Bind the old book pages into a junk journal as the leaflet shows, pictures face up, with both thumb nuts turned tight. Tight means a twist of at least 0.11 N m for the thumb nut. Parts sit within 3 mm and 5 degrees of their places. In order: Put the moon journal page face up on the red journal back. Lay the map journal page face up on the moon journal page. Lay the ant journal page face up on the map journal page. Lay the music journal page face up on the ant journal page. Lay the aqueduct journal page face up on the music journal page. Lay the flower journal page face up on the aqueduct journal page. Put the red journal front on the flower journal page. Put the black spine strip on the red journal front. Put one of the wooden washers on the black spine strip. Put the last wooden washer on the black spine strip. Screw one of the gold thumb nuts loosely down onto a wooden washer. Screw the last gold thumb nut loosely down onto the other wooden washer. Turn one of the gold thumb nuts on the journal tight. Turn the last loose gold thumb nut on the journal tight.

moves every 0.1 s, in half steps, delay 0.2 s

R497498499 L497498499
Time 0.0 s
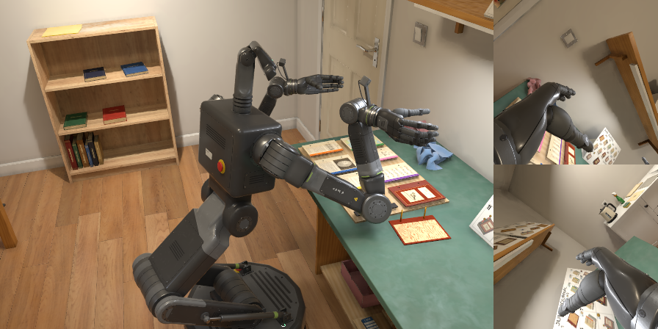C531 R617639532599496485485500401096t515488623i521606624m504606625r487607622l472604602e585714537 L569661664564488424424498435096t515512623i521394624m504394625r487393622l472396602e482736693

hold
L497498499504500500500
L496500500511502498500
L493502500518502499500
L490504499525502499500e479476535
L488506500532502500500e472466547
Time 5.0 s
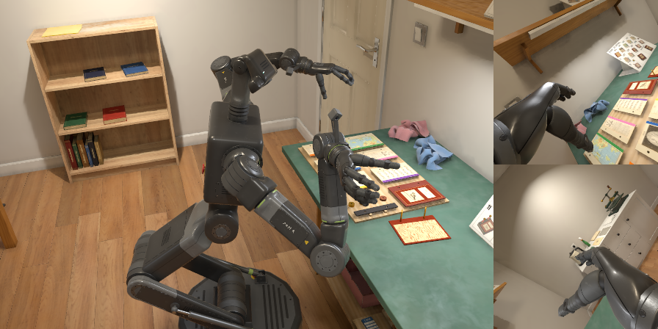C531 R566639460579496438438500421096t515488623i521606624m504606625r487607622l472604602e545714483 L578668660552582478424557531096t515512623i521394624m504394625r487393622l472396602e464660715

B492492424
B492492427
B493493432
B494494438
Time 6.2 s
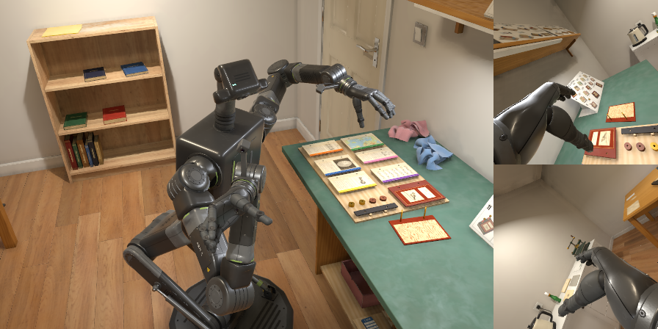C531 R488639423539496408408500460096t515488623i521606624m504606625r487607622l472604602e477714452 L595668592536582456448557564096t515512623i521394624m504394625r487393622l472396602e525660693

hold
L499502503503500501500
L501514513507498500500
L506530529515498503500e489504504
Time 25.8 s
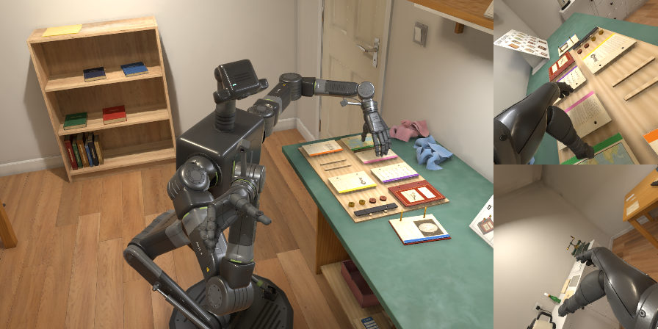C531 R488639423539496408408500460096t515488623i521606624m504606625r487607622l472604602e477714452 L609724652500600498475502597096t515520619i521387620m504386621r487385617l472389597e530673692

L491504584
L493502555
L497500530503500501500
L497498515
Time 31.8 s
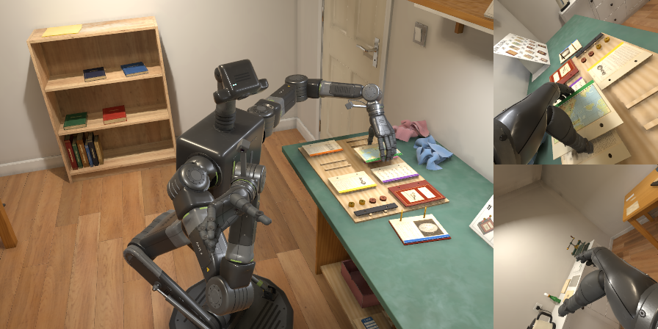C531 R489639423539496408408500461096t515488623i521606624m504606625r487607622l472604602e477714452 L612720629500600498477502597096t515515622i521391622m504391624r488392621l472397603e539674688

L509498381500504500500e563502454
L510496383499504498500t501496501i500501500e562500448
L510494383499504498500
L508498384499504498500
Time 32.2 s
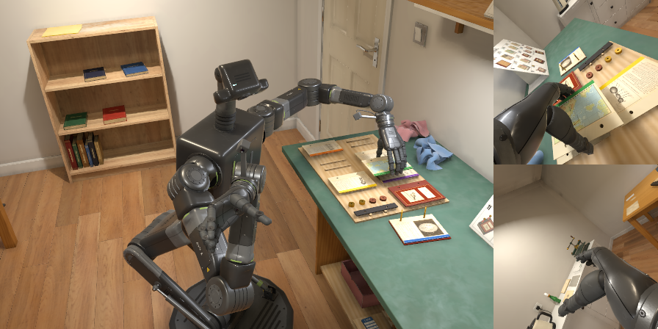C531 R489639423539496408408500461096t515488623i521606624m504606625r487607622l472604602e477714452 L615720602500600498480502598096t515515622i521391622m504391624r488392621l472397603e555675677

L509498381499504498500
L509498381499504498500
L508498384
L509496386500504500500e549496413
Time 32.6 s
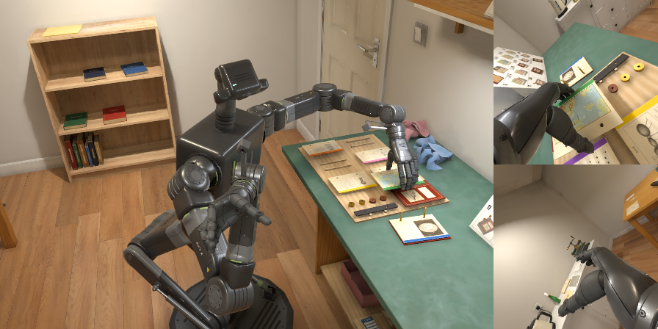C531 R489639423539496408408500461096t515488623i521606624m504606625r487607622l472604602e477714452 L617720581500600498482502598096t516514622i521391622m504391624r488392621l472397603e564676667

L508496384499504498500e547494405
L508496384499504498500e540496402
L508498384e532500400
L507498394499504498500e526498401
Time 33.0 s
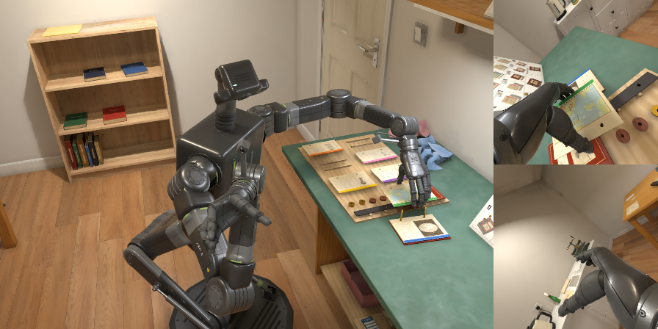C531 R489639423539496408408500461096t515488623i521606624m504606625r487607622l472604602e477714452 L620720557500600498485502599096t516514622i521391622m504391624r488392621l472397603e575676649

L505496418
L504498447t499498501r499501500
L503496470
L501496486
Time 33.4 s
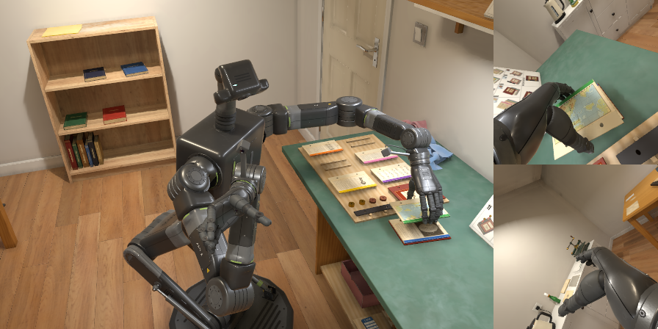C531 R488639422539496408408500461096t515488623i521606624m504606625r487607622l472604602e477714452 L622720538500600498487502599096t516514622i521391622m504391624r488392621l472397603e581675630

L500496496t499496501i500502501m500501500r500499500l500501501
hold
L498498501t500496501
Lm500502500
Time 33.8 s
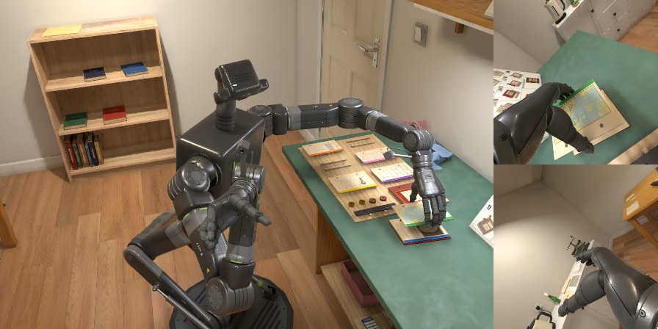C531 R488639423539496408408500461096t515488623i521606624m504606625r487607622l472604602e477714452 L623720534501600498487502599096t515515622i521391622m504391624r487391621l472397603e582675626

Lr500501500
hold
hold
hold
hold
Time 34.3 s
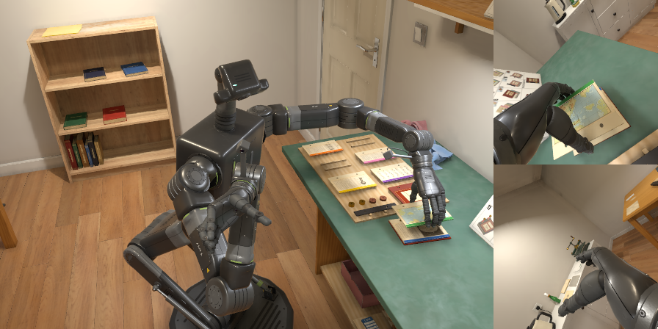C531 R488639423539496408408500461096t515488623i521606624m504606625r487607622l472604602e477714452 L623720534501600498487502599096t515514622i521391622m504391624r487391621l472399604e582675626

L498498504
hold
hold
hold
hold
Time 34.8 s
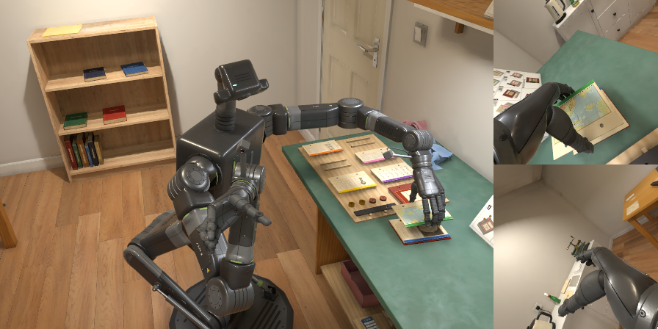C531 R488639423539496408408500461096t515488623i521606624m504606625r487607622l472604602e477714452 L622720535501600498487502599096t515514622i521391622m504392624r487391620l472399604e581675626

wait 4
L498498501499500503500
L498498501500500504500
L498500501500500504500
L498500501500500504500
L498502501500500507500
L498502501
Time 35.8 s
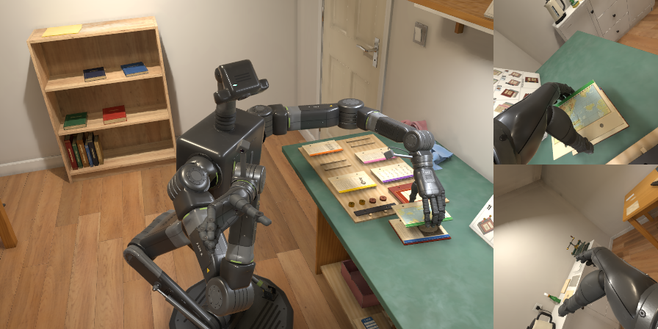C531 R488639423539496408408500461096t515488623i521606624m504606625r487607622l472604602e477714452 L622720535499600498487502599096t515514622i521391622m504392624r487391620l472399604e582676626

L498506501
L498508501
L498508501
L498506501
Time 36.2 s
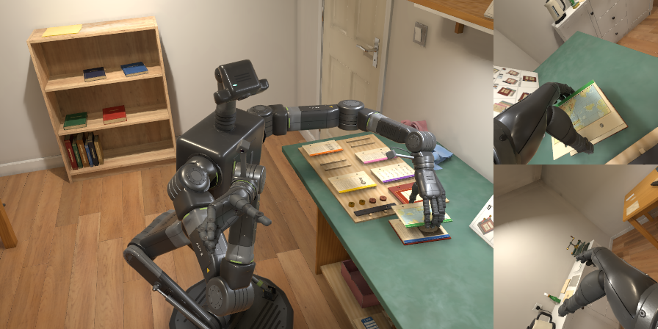C531 R488639423539496408408500461096t515488623i521606624m504606625r487607622l472604602e477714452 L622721535495600498487502599096t515514622i521391622m504392624r487391620l472399604e582677625

L498504501
L498504501
hold
hold
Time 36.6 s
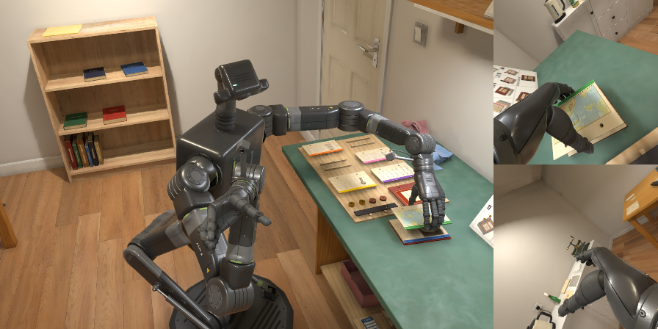C531 R488639423539496408408500461096t515488623i521606624m504606625r487607622l472604602e477714452 L622723534495600498487502599096t515514622i521391622m504392624r487391620l472399604e582678625

hold
L498514501
L498530501
L498538501
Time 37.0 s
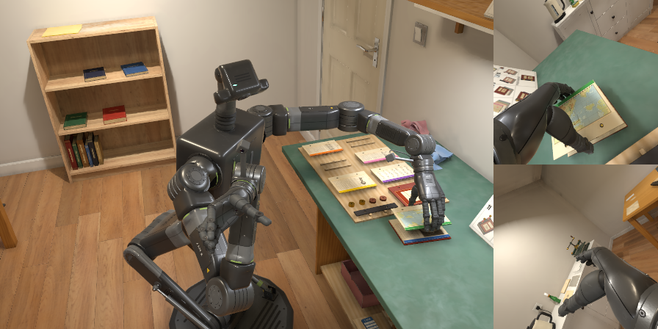C531 R488639423539496408408500461096t515488623i521606624m504606625r487607622l472604602e477714452 L622724534495600498487502599096t515514622i521391622m504392624r487391620l472399604e582678625

L498532501t500497501i500501501
L497520502t500499500i500501500m500501500
Lt500501500i500500499m500499500r500499500
L498498501500500500500t500501499i500499499m500498499r500498499
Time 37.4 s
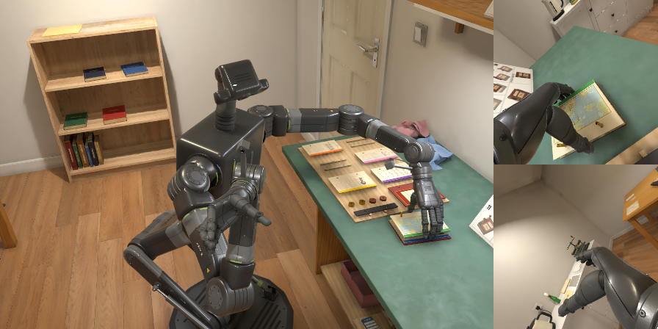C531 R488639423539496408408500461096t515488623i521606624m504606625r487607622l472604602e477714452 L622731534495600498487502599096t515515622i521390623m504392624r487391620l472399604e581681625

Lt500502499i500497499m500497499r500497498l500498499
Lt500504497i500495498m500496497r500496497l500495497
Li500497498r500496498l500493496
Li500499499
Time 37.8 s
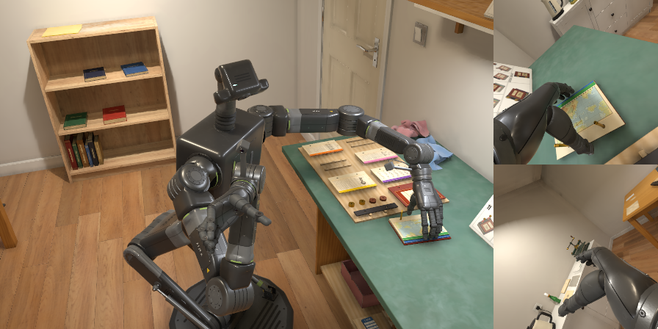C531 R488639423539496408408500461096t515488623i521606624m504606625r487607622l472604602e477714452 L622732534495600498487501599096t515517621i521388621m504389623r487389619l472397603e581682624

Lm500499500l500496497
Ll499496497
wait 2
L499474503l499496497
L498450504e500472504
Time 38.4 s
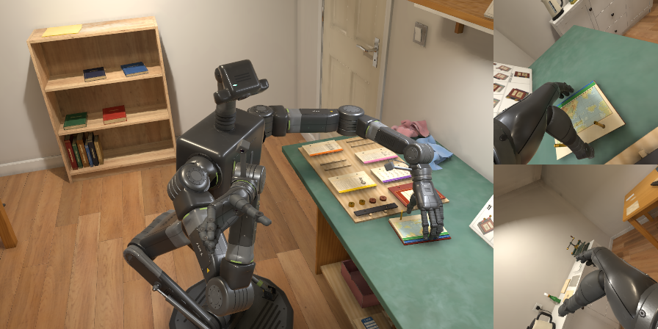C531 R488639423539496408408500461096t515488623i521606624m504606625r487607622l472604602e477714452 L622732534495600498487501599096t515520619i521387620m504386621r487386618l472392600e581682624

L490426518500498500500
L477426536t500498501i500502501m500502501r501502501l500501500
L463448563499496498500t500493503i500504502l500501500
L449480583501494497500t500499501i500502501m500502501r500502501
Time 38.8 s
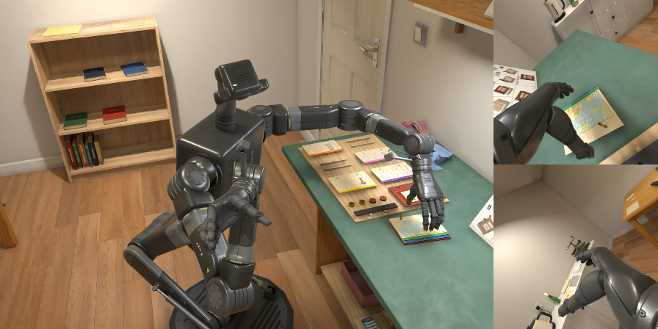C531 R488639422539496408408500461096t515488623i521606624m504606625r487607622l472604602e477714452 L620720538495600498486501599096t515519619i521387620m504387621r487386618l472391599e581676629

L441496597t500494502i500503501m500502500e469494609
L439498598500494500500t500483504i500509503m500506501e460494607
L441500597500494500500t500497501i500501501m500501501e453496602
L440504595502494499500t500491502i500504502m500502501
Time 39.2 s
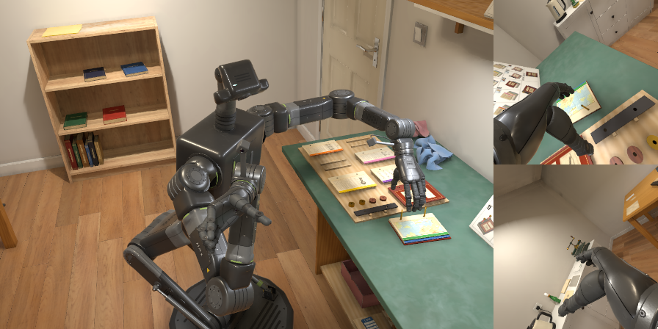C531 R488639423539496408408500460096t515488623i521606624m504606625r487607622l472604602e477714452 L609717555497600498482502598096t515511622i521392622m504390622r487388619l473394601e575674650

L440510595502494499500t500511497i500495498m500497500l499498499
L442514594502494499500
L442518594502494499500l499498498
L442518592
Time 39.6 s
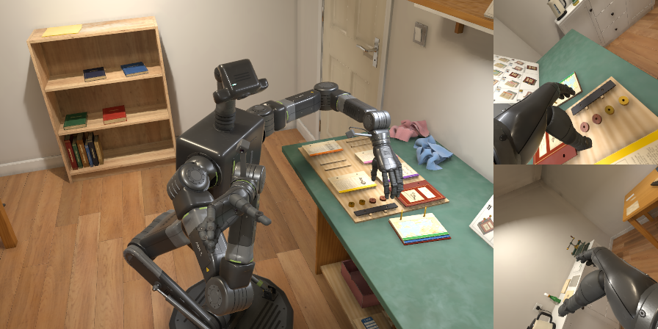C531 R488639423539496408408500461096t515488623i521606624m504606625r487607622l472604602e477714452 L598719572499600498478502598096t515510622i521393623m504390623r487388619l472393601e566674665

L442520592500496500500l500498499
L447518584500496500500l499496497
L460514565502496499500l499496497
L471508542
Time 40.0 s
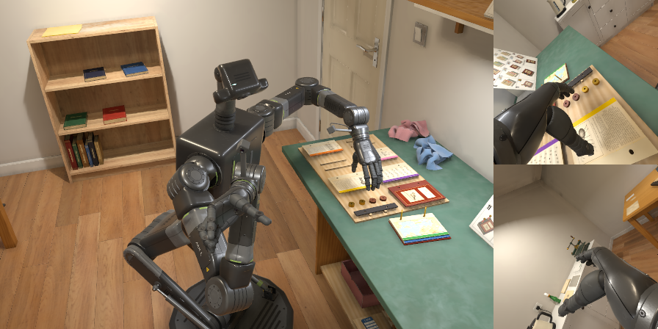C531 R488639423539496408408500461096t515488623i521606624m504606625r487607622l472604602e477714452 L587723591500600498475502597096t515516620i521390621m504389623r487388619l472393601e549675682

L484504523500498500500
L491502512
hold
hold
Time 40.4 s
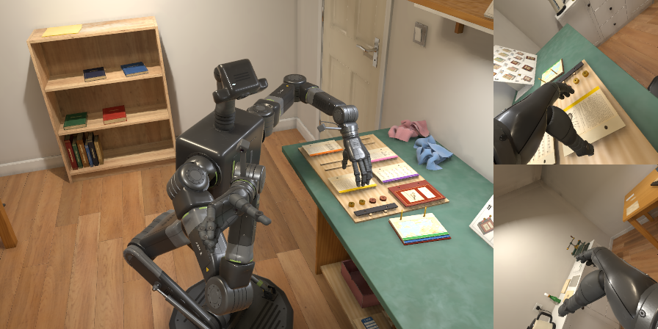C531 R488639423539496408408500461096t515488623i521606624m504606625r487607622l472604602e477714452 L581725599500600498473502596096t515516620i521390621m504389623r487388619l472393600e537674689

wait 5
L500498500
hold
L499498498
hold
hold
hold
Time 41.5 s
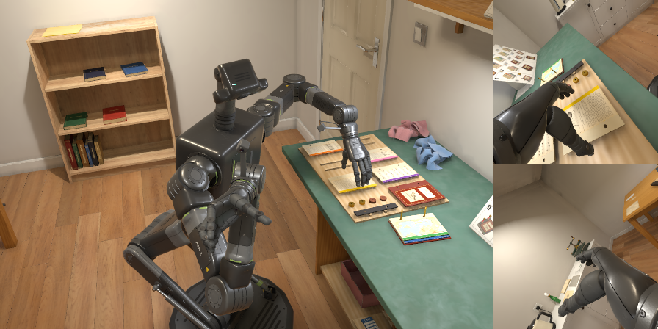C531 R488639423539496408408500461096t515488623i521606624m504606625r487607622l472604602e477714452 L581725599500600498473502596096t515516620i521390621m504389623r487388619l472393600e536674689

L499514498
L499528498502500499500
L497532499
L498526501
L498516501
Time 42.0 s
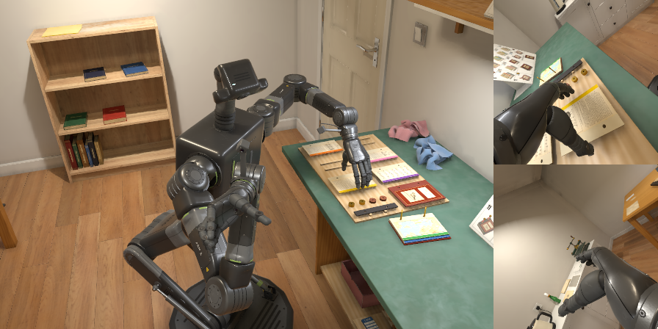C531 R488639423539496408408500461096t515488623i521606624m504606625r487607622l472604602e477714452 L581729599500600499473501596096t515516620i521390621m504389623r487388619l472393600e537674689

L500508500
L499502498
L499500498
hold
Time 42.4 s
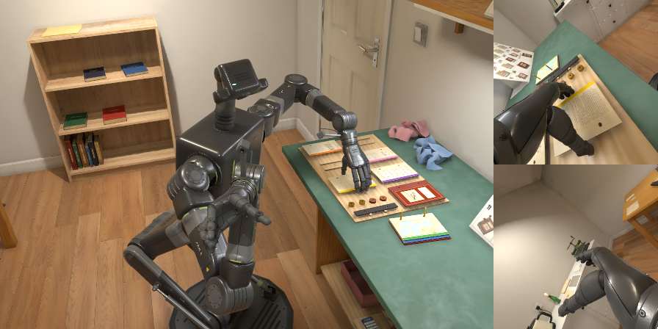C531 R488639423539496408408500461096t515488623i521606624m504606625r487607622l472604602e477714452 L581732599501600499473501596096t515516620i521390621m504389623r487388619l472393600e537674689

hold
Lt500496502i500504502m500505502r500505503l500506504
L498496501t500491504i500509504r500511503
Lm500505502r500507502
Lt500497501i500502501m500505501r500504501l500502501
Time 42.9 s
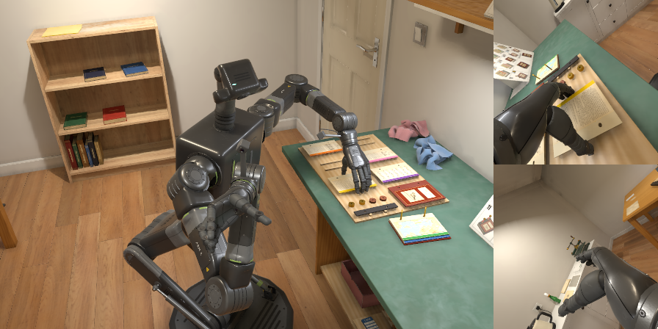C531 R488639423539496408408500461096t515488623i521606624m504606625r487607622l472604602e477714452 L581732599501600499473501596096t515515621i521392622m504391624r487390620l472396602e537674689

Lt500502499i500497499r501500500
Lt500499500i500498499m500501500r500501500
Lt500496501i500501500
Li500501501m500501501
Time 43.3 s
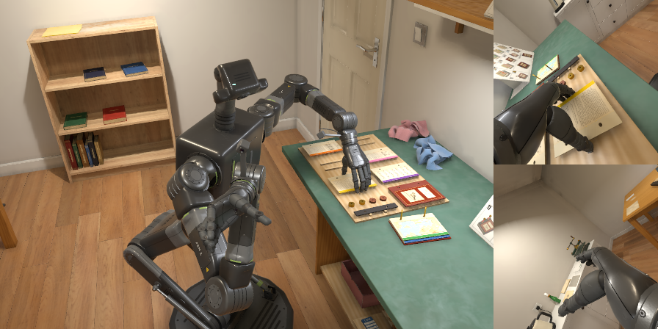C531 R488639423539496408408500461096t515488623i521606624m504606625r487607622l472604602e477714452 L581732599501600499473501596096t515514622i521393624m504395625r488395621l472399604e537674689

Lt500492503i500504502m500505501r500502501l500503501
Ll500503502
Lt500494502i500505502
L500498500i500504501m500504500r500501500
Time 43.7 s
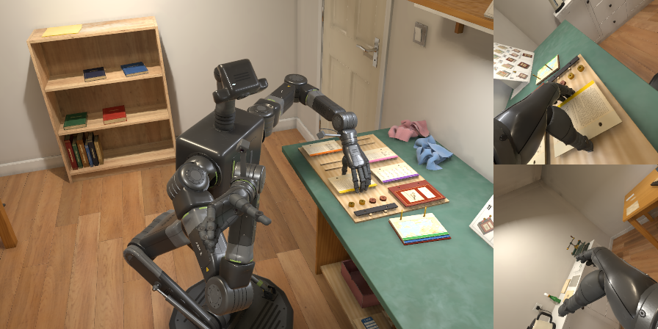C531 R488639423539496408408500461096t515488623i521606624m504606625r487607622l472604602e477714452 L581732599501600499473501596096t515512623i521394624m504395625r487395621l472401605e537674689

hold
hold
hold
hold
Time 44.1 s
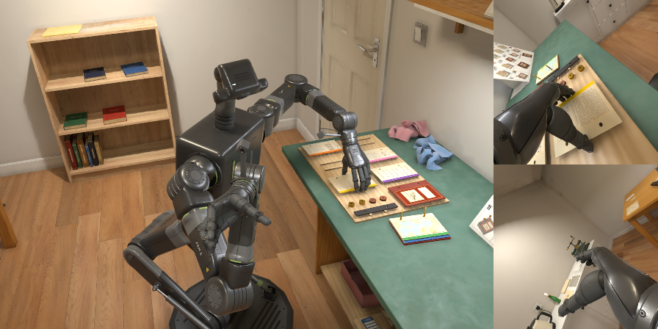C531 R488639423539496408408500461096t515488623i521606624m504606625r487607622l472604602e477714452 L581732599500600499473501596096t516513623i521395624m504396625r487396621l472402606e537674689

hold
L497496499
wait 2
L500492500
L500486500
L500480500
L497480499
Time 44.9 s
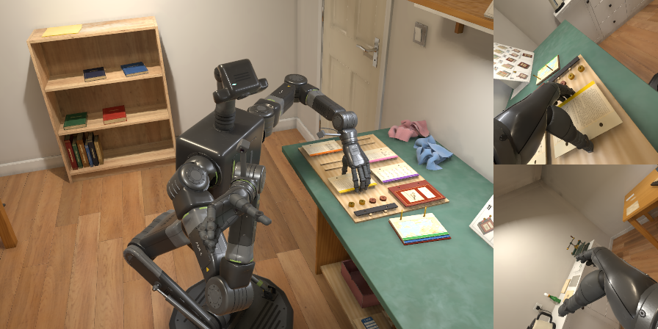C531 R488639423539496408408500461096t515488623i521606624m504606625r487607622l472604602e477714452 L582730599501600499473501596096t516513623i521395624m504396625r487396621l472402606e537674689

L497484499
hold
hold
hold
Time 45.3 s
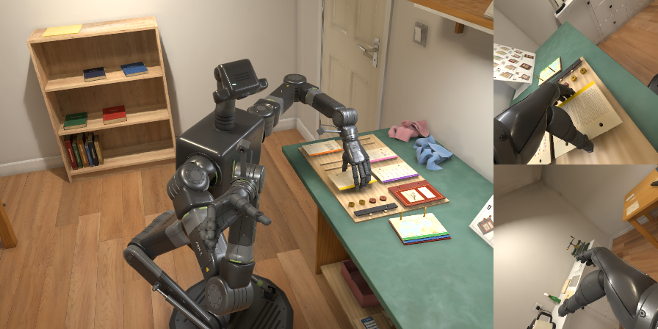C531 R488639423539496408408500461096t515488623i521606624m504606625r487607622l472604602e477714452 L581728599501600499473501596096t516513623i521395624m504396625r487396621l472402606e537674689

L509484483
L521470465500502500500
L535460440t499493502i500501501r501501500
L543460424500502500500
L551468412500504500500e588500432
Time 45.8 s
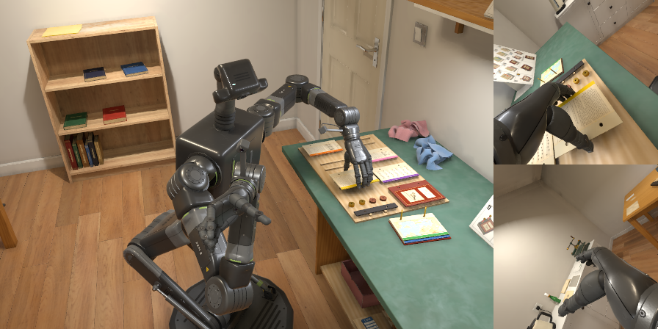C531 R488639423539496408408500461096t515488623i521606624m504606625r487607622l472604602e477714452 L584724595501600499474501596096t516513623i521395624m504396625r487396621l472402606e544674685

L555480408500506500500e586496422
L556490405500506500500e580496416
L556496405500506500500e573500411
L556500405500506500500e566500406
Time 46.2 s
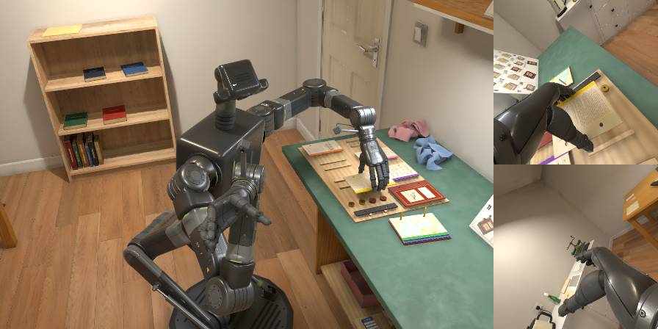C531 R489639423539496408408500461096t515488623i521606624m504606625r487607622l472604602e477714452 L594719579500600499476501597096t515512623i521394624m504396625r488396621l472402606e558674674

L556500405500506500500
L556500405499506498500r499502501
L555500408499506498500
L555500408499506498500
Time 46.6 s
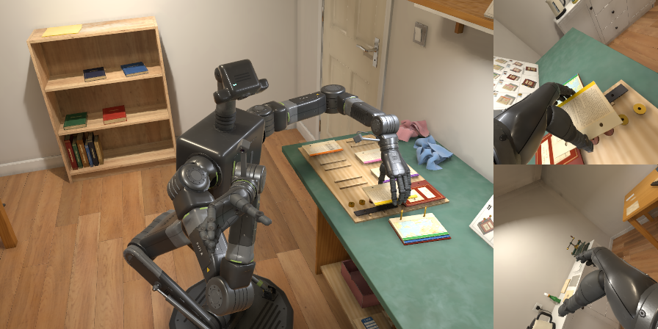C531 R489639423539496408408500461096t515488623i521606624m504606625r487607622l472604602e477714452 L608719558499600500481500598096t515512623i521394624m504396625r488396621l472402606e575674650

L552498414500506500500
L540500435r501501500e517498418
L526500457499504498500
L515498478
